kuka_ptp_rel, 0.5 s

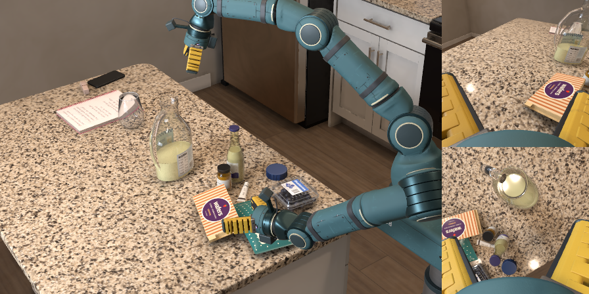R joints 49 27 -15 48 8 73 144, 390 -759 374, 27 -15 -95, -46 -89 1, 85. L joints -7 66 27 98 128 33 -13, 565 -267 193, 34 -93 -14, -94 -34 -7, 87. Torso joints 214. Camera 1343 891 1241, -46 -72 -52, -83 56 -4

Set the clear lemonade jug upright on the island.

END
